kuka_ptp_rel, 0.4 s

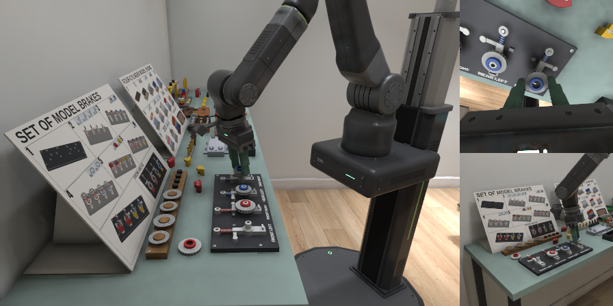R joints -3 43 96 0 52 -2, 478 -44 56, -19 -2 -98, 10 -100 0, 39. Torso joints 472. Base. Camera 825 612 405, -40 -83 -38, -90 43 0

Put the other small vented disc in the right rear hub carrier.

PTP_REL {A1 0.05, A2 0.42, A3 0.70, A4 -0.02, A5 -1.12, A6 -0.03}
GRIP(0.2)
